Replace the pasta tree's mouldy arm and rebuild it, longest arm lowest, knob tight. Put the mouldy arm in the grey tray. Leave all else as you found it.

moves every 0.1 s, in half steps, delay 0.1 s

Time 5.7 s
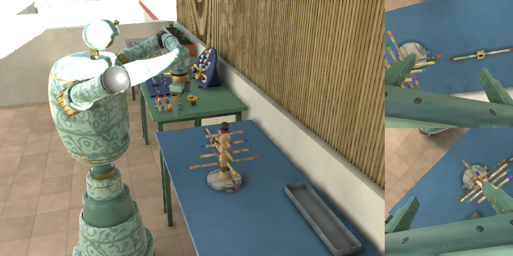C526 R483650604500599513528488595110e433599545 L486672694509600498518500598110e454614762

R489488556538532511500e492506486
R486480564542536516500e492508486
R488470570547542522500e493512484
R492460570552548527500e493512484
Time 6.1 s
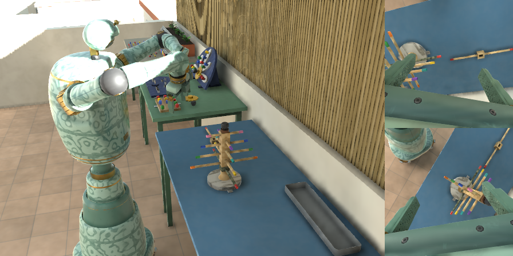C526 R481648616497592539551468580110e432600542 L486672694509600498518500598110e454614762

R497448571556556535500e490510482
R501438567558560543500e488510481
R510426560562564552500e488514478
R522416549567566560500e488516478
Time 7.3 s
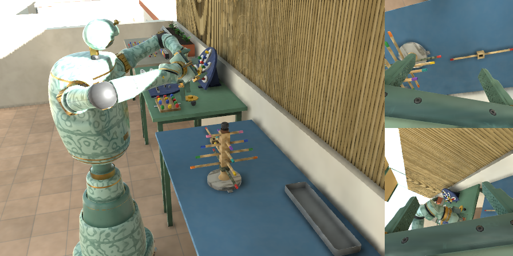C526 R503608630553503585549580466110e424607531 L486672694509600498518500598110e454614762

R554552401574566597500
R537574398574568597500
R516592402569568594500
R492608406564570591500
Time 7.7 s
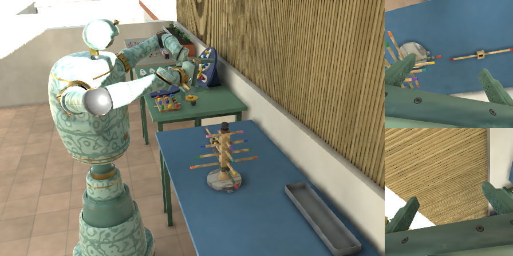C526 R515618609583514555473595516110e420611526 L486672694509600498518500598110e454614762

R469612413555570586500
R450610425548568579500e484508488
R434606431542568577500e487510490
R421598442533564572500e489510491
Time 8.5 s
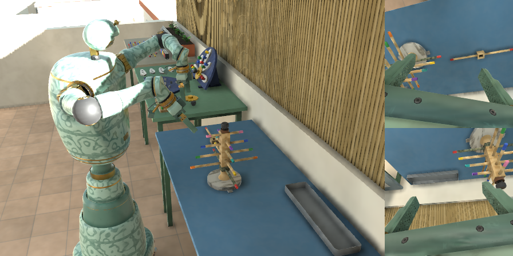C526 R492661580556582510474506596110e413616521 L486672694509600498518500598110e454614762

R414540475505538545500e491506495
R422528478502532539500e491506495
R433520480499528532500e493506496
R444514484498522527500e497504498
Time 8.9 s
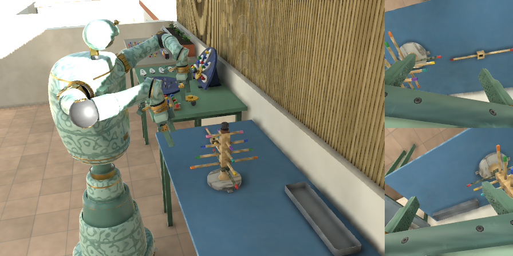C526 R475670574529596503502497600110e410618519 L486672694509600498518500598110e454614762

R452510490498518522500e497502498
R465506492498514518500e498500499
R478504494498508511500
R488502497499504506500
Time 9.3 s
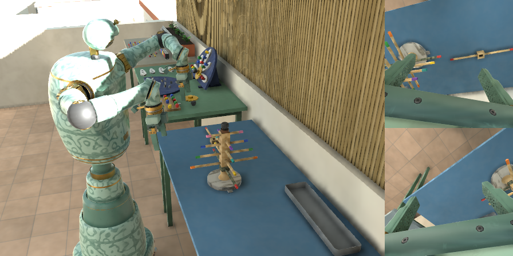C526 R465672572513599499517499599110e409618518 L486672694509600498518500598110e454614762

R494500499
hold
hold
hold
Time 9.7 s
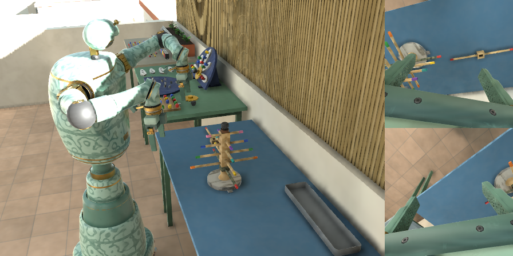C526 R463673571510599498519500598110e409618518 L486672694509600498518500598110e454614762

B501499500
B504498502
B508497504
B511495505
B515493507
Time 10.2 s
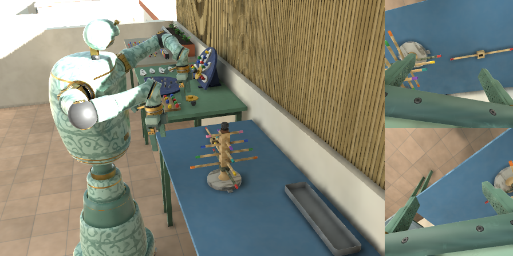C526 R465672571510599498518500598110e411618518 L487672694509600498518500598110e455614762

B519491509
B522490510
B524488511
B525488512
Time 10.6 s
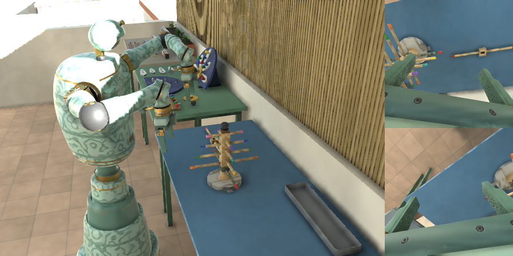C526 R474673568510599499516500599110e422618513 L493672691509600498515500599110e459614759

B527487512
B528487512
B529486513
B529486514
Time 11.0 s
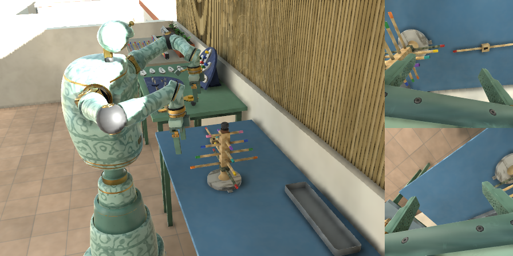C526 R487673564510599499512500599110e437618508 L502672688509600499512500599110e466614754

B528487513
B528488513
B526488512
B524489511
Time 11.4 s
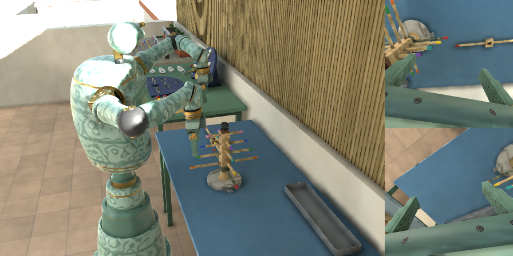C526 R502673560510599499508500600110e454618502 L511672685509600499508500600110e473614750

B521490509
B518491508
B514493507
B511495505
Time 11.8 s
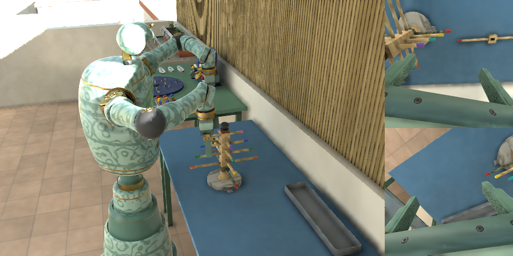C526 R513673558510599500505500600110e467618498 L519672683509600499505500600110e478614746

B508496503
hold
hold
hold
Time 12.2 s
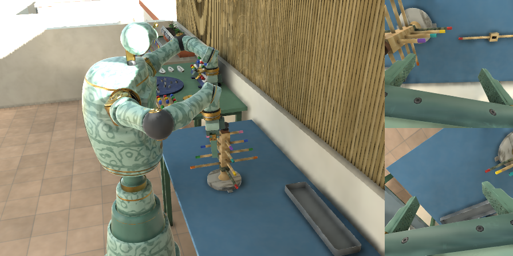C526 R518673557510600500504500600110e472618497 L522672682509600499504500600110e480614745

hold
hold
hold
hold
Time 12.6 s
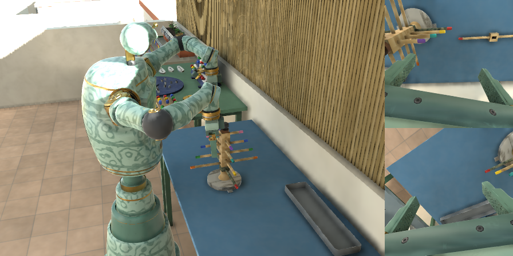C526 R517673557510599500504500600110e471618497 L522672682509600499504500600110e480614745

hold
R500502500 L500502500
R500514500e503518499 L500514500e503522502
R500528500e507538497 L500528500e508546502
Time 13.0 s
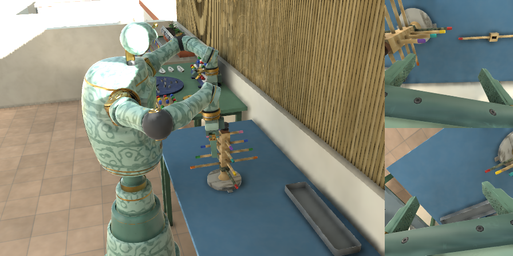C526 R517673557510599500504500600110e471618497 L522672682510600499504500600110e480614745

R500536500e507546497 L500536500e507552504
R500526500e505536496 L500528500e504542505
R497512501e502522497 Le502526504
hold
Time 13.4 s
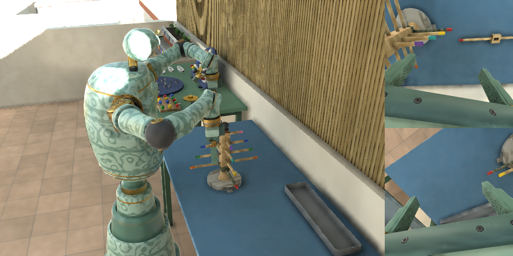C526 R517680557510600500504500600110e473627496 L522679682509600499504500600110e482624746

hold
hold
hold
R506498525500510500496 L496500510501508503492
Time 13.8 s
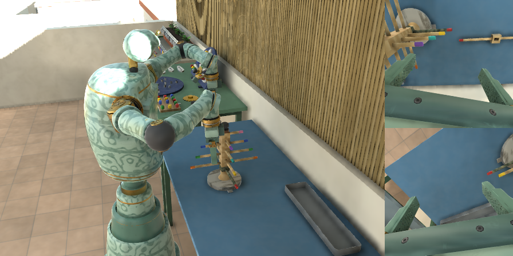C526 R517680557510599500504500600110e473627496 L522679682510600499504500600110e482625746

R511498551499520502489 L492500516501518503479
R515496575499528502500 L491500525500526504500
R518496589499534502493 L490500531501530506487
R520496594501536503500 L489500533501532506500
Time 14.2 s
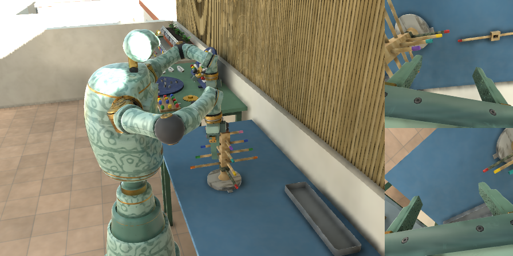C526 R519679567509600498517500599099e482623504 L520679685507600499516500599089e479626748

R520496594502536501494 L489500533503534507488
R520496594502536501500 L490500531503532507500
R520496594502536501493 L489500529503530507494
R520496597502538501500 L491500525502524504500
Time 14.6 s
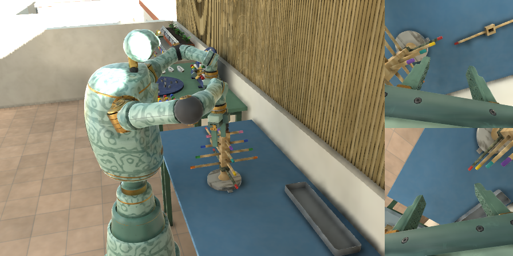C526 R524679587505600497543501590086e495616522 L518679692502600499539500592064e475629751

R521496595502536501493 L494498517501516503500
R521496595504536500500e527490589 L495498509501508503500
R520496597504536500494e523498589
R520496597504536500500
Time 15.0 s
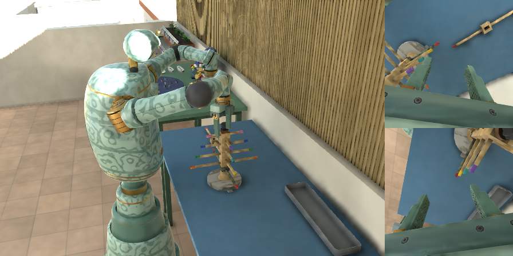C526 R528678608503600497566501575072e503612543 L517679696500600500551500586058e472630753

R521496595503536499493
R521496595503536499500
R519496591504534500497
R516496573504528500500
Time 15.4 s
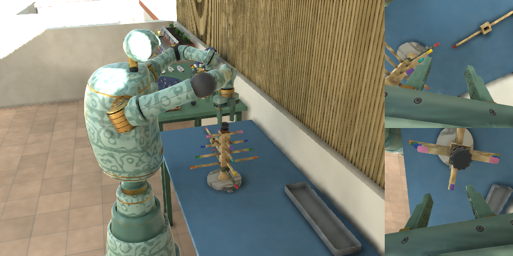C526 R533677629500600498584501554059e506611564 L517679696499600500551500586058e472630753

R512496550503520499500
R506498525
hold
R500498500501500498500
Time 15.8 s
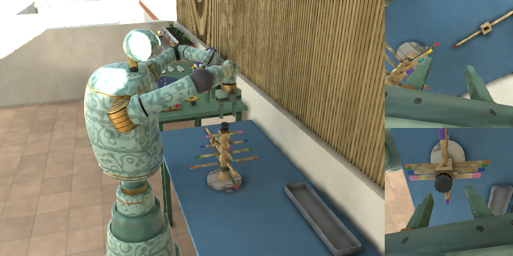C526 R536677641499600499591501541056e505613577 L517679696499600500551500586058e472630753

hold
R498502499
R489520498500508500500
R483538497500514500500
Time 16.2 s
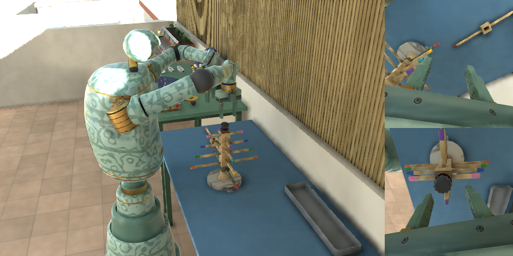C526 R536677641500600500591500541056e505613577 L517679696499600500551500586058e472630753

R485544498500512500500
R489540498500506500500
R494536499500504500500
R497530501
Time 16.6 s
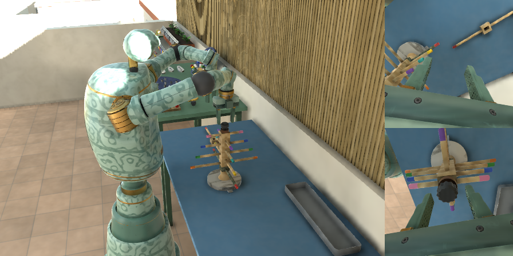C526 R533686641500600500594500533056e506615576 L517679696499600500551500586058e472630753

R498516499
R498504499
hold
R500500500500500500490
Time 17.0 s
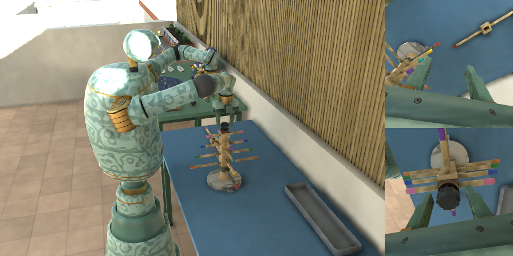C526 R533690641500600500595500532056e507617576 L517679696499600500551500586058e472630753

hold
hold
hold
R498498499501500498460
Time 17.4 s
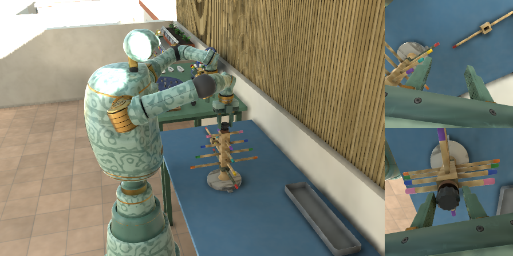C526 R533690641500600500595500532046e507617576 L517679696499600500551500586058e472630753

R498498499500500500460
R502498501500500500490
R502498501500500500490
R502498501500492500490
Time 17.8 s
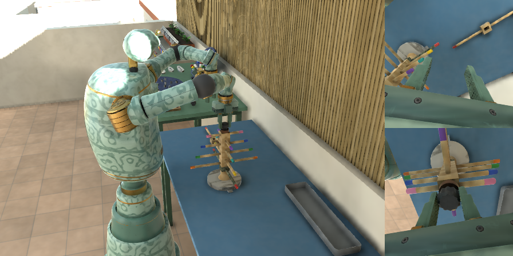C526 R532690641500600500595500532034e507617576 L517679696500600500551500586058e472630753

R502498501500454500500
R502498501502414501500
R502498501501394503500
R503498502502390504500
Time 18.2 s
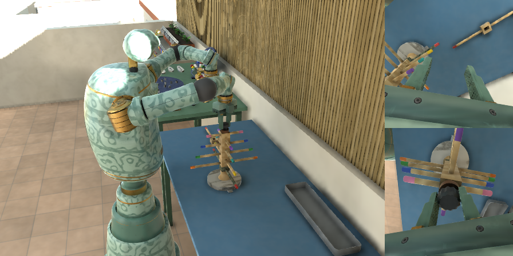C526 R532690641501600500573500568034e508620575 L517679696500600500551500586058e472630753

R503498502501392506500
R502498504500392504500 L502500501
R504498505501392503500
R504498505500390504500
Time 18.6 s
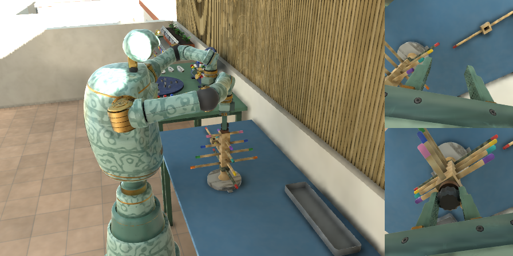C526 R532690640501600500501500600034e510628572 L517679696500600500551500586058e472630753

R504498505501390503500
R503498507501392503500
R503498507501392503500
R504498509502390501500
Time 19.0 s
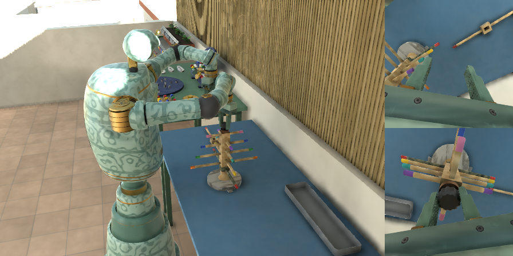C526 R532690640500600499428500570034e510636572 L517679696500600500551500586058e472630753

R504498509502392501500
R504498509502392504500e498542508
R501498510502390504500e498540508
R501496510502390504500e496538510
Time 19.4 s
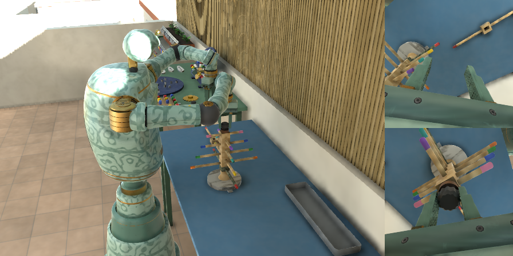C526 R532690640500600499400500497034e510643572 L517679696500600500551500586058e472630753

R501496510502390504500e494538513
R501496510502392504500
R500496512501392506500
R500496512501390506500
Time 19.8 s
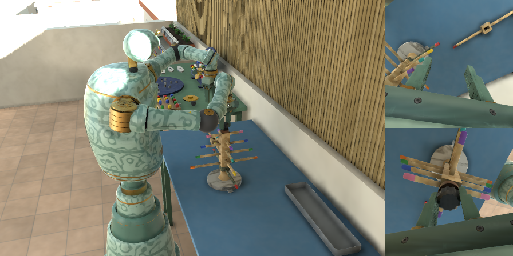C526 R533690640502600499433501425034e509651574 L517679696500600500551500586058e472630753

R501496510501390506500
R499496509500390504500e498506508
R499496509500390504500e500496507
R499496509498392503500e499496509
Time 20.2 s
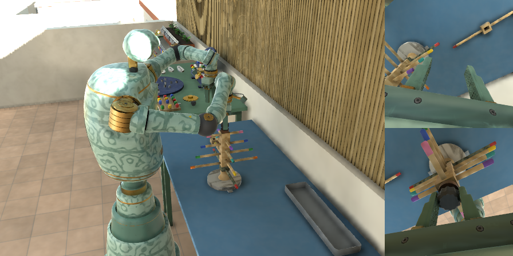C526 R533690640501600500508500400034e508656575 L517679696500600500551500586058e472630753

R499496509499390502500e500496507
R500496507499392502500e500494504
R500496507499390502500e501490503
R500496507499390502500e500494504
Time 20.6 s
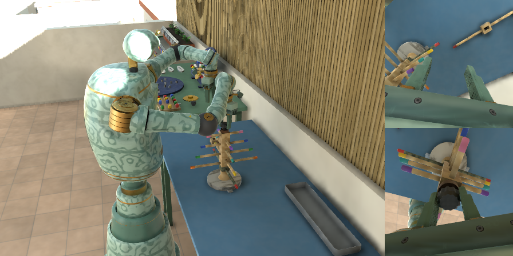C526 R532690640500600500577500437034e508656575 L517679696500600500551500586058e472630753

R500496507501390503500e500498507
R500496507501390503500
R502496508501392503500
R502496508501398503500
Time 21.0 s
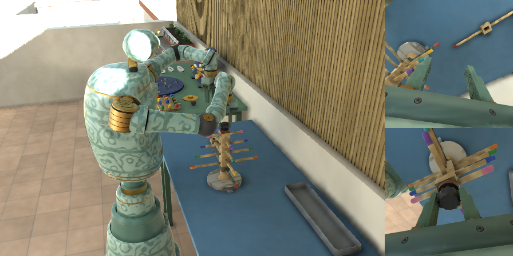C526 R532690640501600500599499513034e508657576 L517679696500600500551500586058e472630753

R502496508501436503500
R502496508501476503500
hold
hold
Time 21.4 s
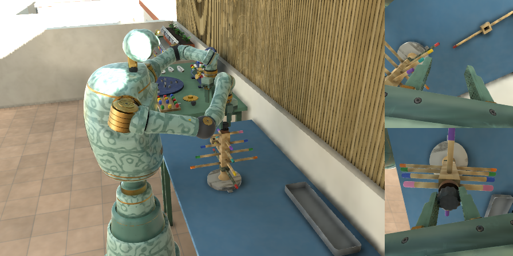C526 R532690640501600500587500549034e507660577 L517679696500600500551500586058e472630753

R505496508502498501514
hold
hold
R497498501
R497498498500524500500
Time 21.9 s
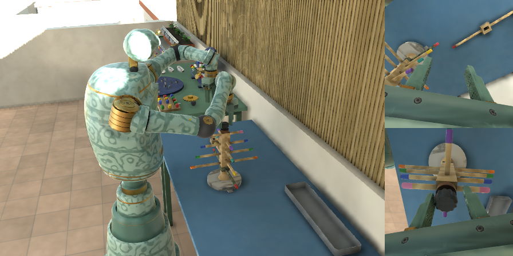C526 R533690642500600500587500550049e507660578 L517679697499600500551500586058e472630753

R497500498500568500500
R498500499500598500500
R499498497500608500500e510470487
R499498497499608497500
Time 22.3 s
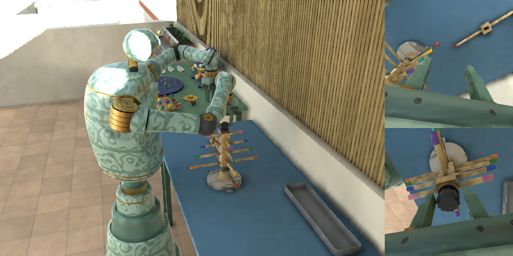C526 R533690641500600500600500509048e508656576 L517679696499600500551500586058e472630753

R498500499499606497500
R500498500501608498500
R498498499501606498500
R499498497498608499500
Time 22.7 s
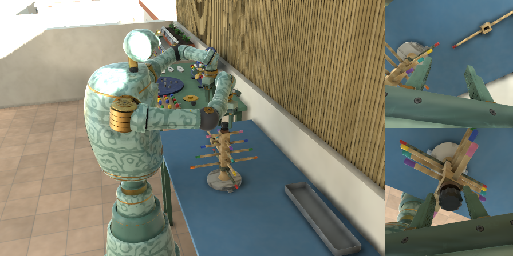C526 R533690641500600500575500434048e510649574 L517679696500600500551500586058e472630753

R499500497498608499500
R500500500501608498500e502472497
R498498499499608497500
R498498499499608497500
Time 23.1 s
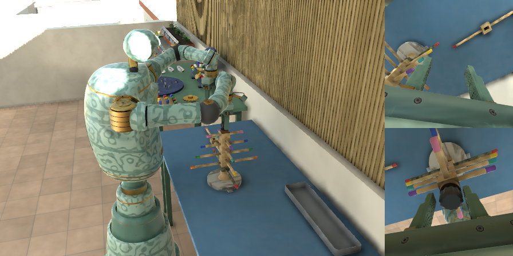C526 R533690641500600500504500400048e510641572 L517679696499600500551500586058e472630753

R498498499499608497500
R498498499501606498500
R498498499499608497500
R498500499498606499500
